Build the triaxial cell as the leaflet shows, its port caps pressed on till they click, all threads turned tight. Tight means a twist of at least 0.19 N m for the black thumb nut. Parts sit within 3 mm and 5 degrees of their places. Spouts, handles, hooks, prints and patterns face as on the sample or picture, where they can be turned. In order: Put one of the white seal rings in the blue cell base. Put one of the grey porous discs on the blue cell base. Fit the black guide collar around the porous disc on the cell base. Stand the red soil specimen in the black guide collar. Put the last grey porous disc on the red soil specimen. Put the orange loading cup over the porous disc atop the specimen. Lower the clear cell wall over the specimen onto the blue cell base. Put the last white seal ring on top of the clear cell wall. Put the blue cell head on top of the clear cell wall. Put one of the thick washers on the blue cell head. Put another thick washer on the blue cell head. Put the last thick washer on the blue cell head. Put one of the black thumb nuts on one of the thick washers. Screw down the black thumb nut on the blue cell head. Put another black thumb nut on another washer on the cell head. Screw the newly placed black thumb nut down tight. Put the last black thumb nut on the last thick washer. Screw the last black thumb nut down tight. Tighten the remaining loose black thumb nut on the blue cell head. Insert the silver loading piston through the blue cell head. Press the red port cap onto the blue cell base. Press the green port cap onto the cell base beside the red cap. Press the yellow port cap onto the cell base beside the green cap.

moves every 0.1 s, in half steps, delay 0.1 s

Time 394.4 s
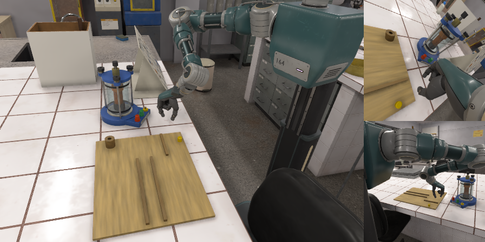C533 R493639464500600499413501549017t515524624i515569625m506544574r490540566l478539559e504563531

R563522440500474500500e478530441
R541530461500482500500
R520534480
R508522494500498500500
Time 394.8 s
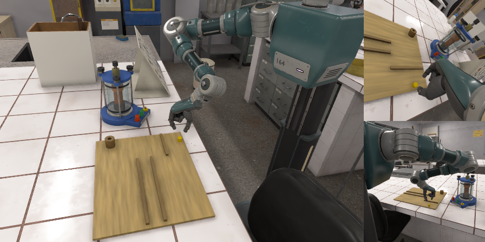C533 R504645453500600500406500534017t515524624i515569625m506544574r490540566l478539559e499570518

hold
R503500500
hold
hold
R502502499
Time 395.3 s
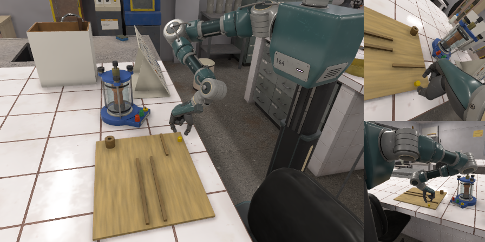C533 R504647453500600500406500534017t515524624i515569625m506544574r490540566l478539559e499572516

R503516500
R503530500
R503534500
R503530498
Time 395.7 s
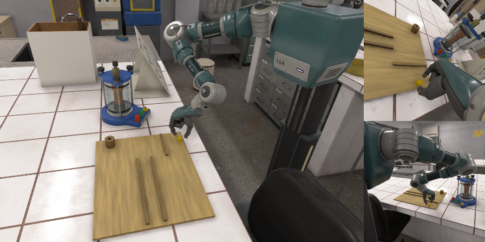C533 R504651453500600500406500534017t515524624i515569625m506544574r490540566l478539559e499574516

R504518499
hold
hold
R502498499t500503500i499498500
Rt501505500i500496500
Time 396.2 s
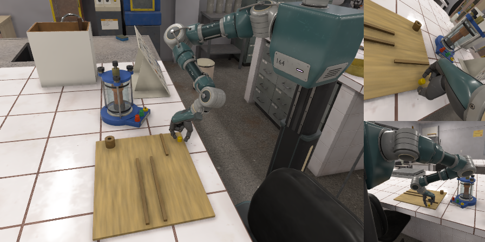C533 R504654453500600500406500534017t515524624i515569625m506544574r490540566l478539559e500576515

Rt500505500
Rt500504500i500496500
Rt500504500i500496500
Rt500504500i500496500
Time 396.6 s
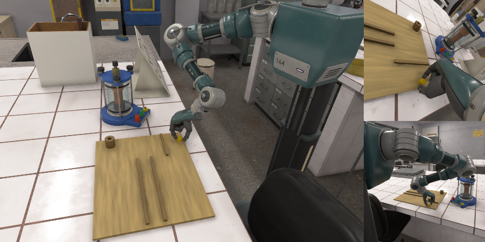C533 R504654453500600500406500534010t515529624i515566625m506544574r490540566l478539559e500576515

Rt500504500i500496500
Rt500504500i501495500
Rt500503499i500496499
Rt501511496i502489496m500500497r500500498l501501498
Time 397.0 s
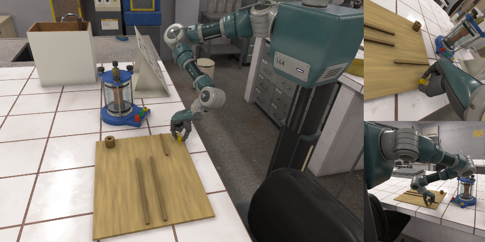C533 R504654453500600500406500534005t515533625i515562626m506544574r490540566l478539559e500576515

Rt502518493i503483493r500500497
Rt502519493i503482493m500500497l501501497
Rt502519493m500500497r500500497
Rm500500497r500500497l500500498
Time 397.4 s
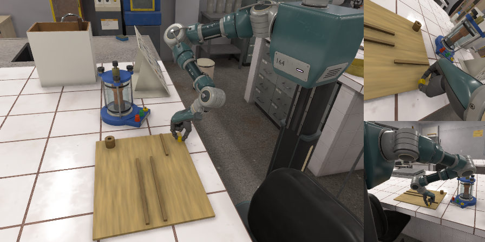C533 R504654453500600500406500534003t515534624i516561625m506544571r490541563l479540557e500576515

Rm500500497l500500498
Rm500500497r500500497l500500498
hold
R503496500m500500497r500501497l500501498
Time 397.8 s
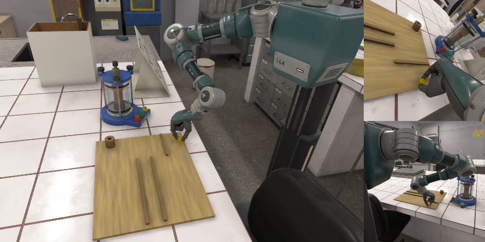C533 R504654453500600500406500534003t515534624i516561625m507544567r490540560l479540554e500576515

R499476506
R492456516500498500500m500500497r500501498l500501498e500464530
R475454539500494500500e511448562
R460462563500492500500e530442590
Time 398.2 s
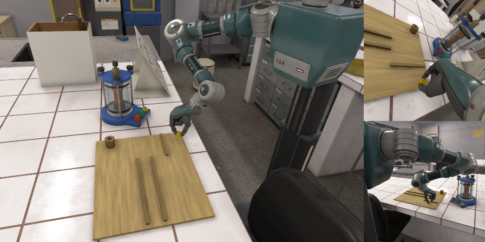C533 R502648455500600500405500533003t515534624i516561625m507544564r490541557l478541552e500573518

R449468579500492500500m500501499r500501499l500501499e548440607
R446470584498492501500e564442607
R446470584498492501500e572444599
R446470581500492500500
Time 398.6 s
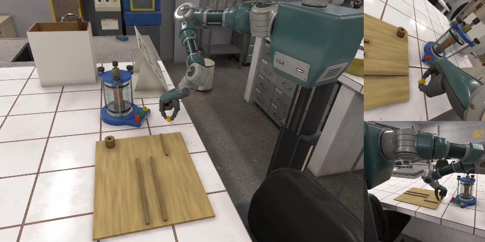C533 R491642473500600499404500527004t515534624i516561625m507545563r490542556l478542551e509560539

R446470581500492500500
R444470582500492500500
R444470585500490500500
R448472580500490503500
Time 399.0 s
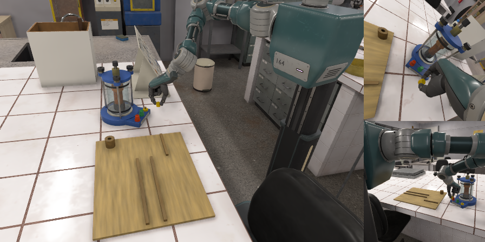C533 R478635491500600499402501521004t515534624i516561625m507545563r490542556l478542551e526551556

R459482561500494503500
R470500540500496500500
R474526519
R475546504
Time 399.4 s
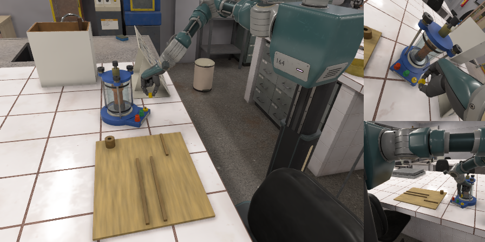C533 R469633503500600499401500516004t515534624i516561625m507545563r490542556l478542551e537548562

R476546495
R481532494
R490514497
hold
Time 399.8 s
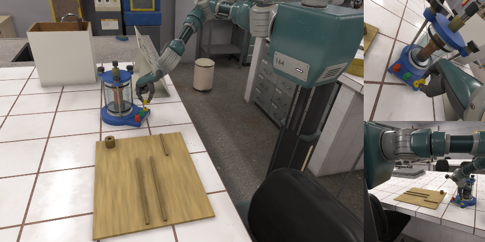C533 R464642503500600499401500516004t515534624i516561625m507545563r490542556l478542551e530550559

hold
hold
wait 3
R502500499
R503504500501500502500
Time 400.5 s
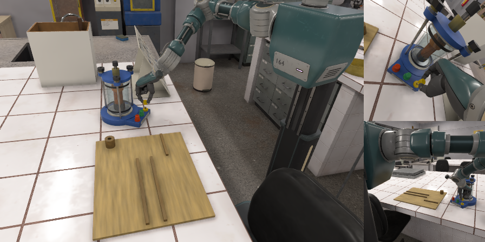C533 R464642503500600499401500516004t515534624i516561625m507545563r490542556l478542551e530550558

R503508500
R503508500501500502500
R502508499502500503500
R502510499
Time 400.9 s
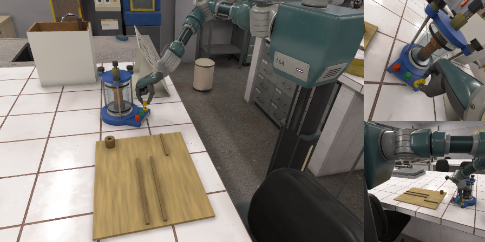C533 R464644503499600500401499516004t515534624i516561625m507545563r490542556l478542551e529551558

R503510500
R503508500
R503508500
R503508500
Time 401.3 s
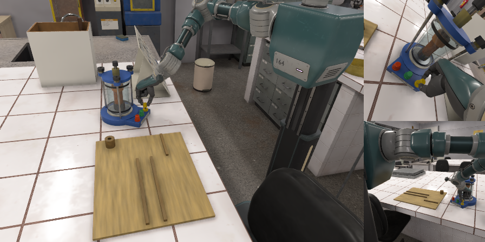C533 R463646503498600501401498516004t515534624i516561625m507545563r490542556l478542551e528551557

R502508499
R502508499
R502508499
R502508499
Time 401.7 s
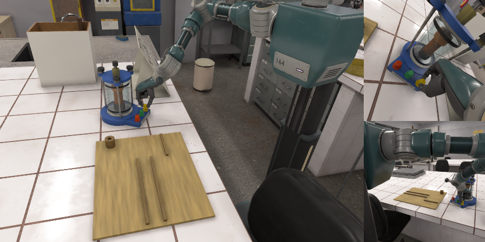C533 R464648503498600501401498516004t515534624i516561625m507545563r490542556l478542551e527552556

R503508500
R502498499
hold
hold
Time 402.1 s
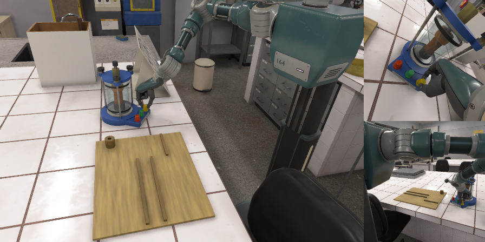C533 R464649503498600500401498516004t515534624i516561625m507545563r490542556l478542551e527552556

hold
hold
hold
R503504500t503523491i504478491r499501500
R503508500t505535483i507466482
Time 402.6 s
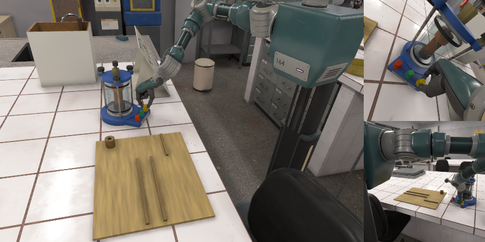C533 R463649503498600501401498516004t515534624i516560625m507545563r490542556l478542551e527552556

R503510500t506540479i508462478
R503512500502500499500t506540478
R503514500i508462477
R501516502
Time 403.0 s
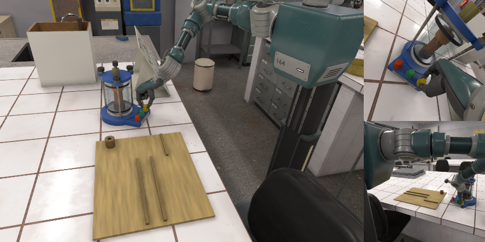C533 R464650503498600501401498516002t515535623i516560625m507545563r490543556l478542551e526552556

R501520502
R501522502
hold
R501520502
hold
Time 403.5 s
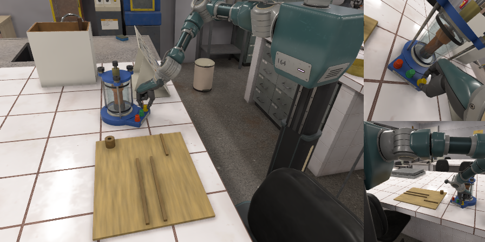C533 R464650503498600501401498516002t515535623i516559624m507545563r490543556l478542551e526553555

hold
R503514500
R503510500
R502506499
R502500499
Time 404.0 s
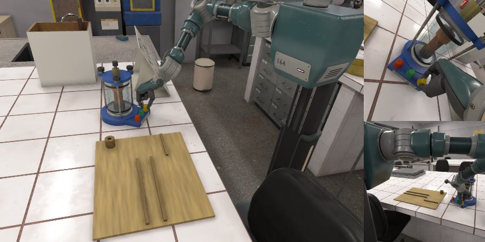C533 R464650503498600501401498516002t515535624i516559624m507545563r490543556l478542551e526553555

R502496499
R502494499
R502492499
hold
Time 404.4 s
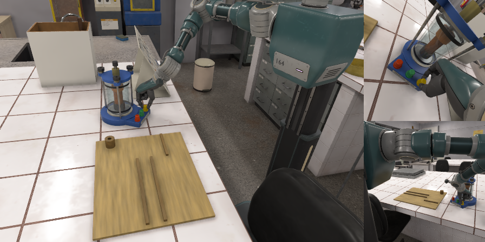C533 R464650503499600501401499516002t515535624i516559624m507545563r490543556l478542551e526552556

hold
R504498499
hold
hold
hold
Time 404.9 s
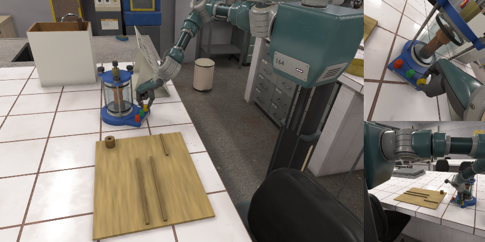C533 R464650503499600501401498516002t515535624i516559624m507545563r490543556l478542551e526552556

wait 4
Rt504530487i505472487
Rt501509497i501491497
Rt500499500i500501500
Rt500499500i500501500
Rt500498500i500501500
Rt500498500i500501500
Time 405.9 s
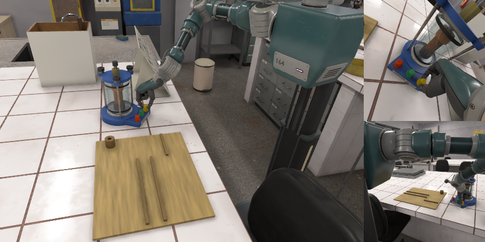C533 R464650503499600501401498516006t515532624i516562625m507545563r490543556l478542551e526552556

Rt500492500i500506500m500500502r500499502l500499501
Ri499509500m500498504r500498503l500499502
R502500499i499507500m500499508r500499503l501498505
Ri499502500m500499508r500499506l501499503
Ri500498500l501499505
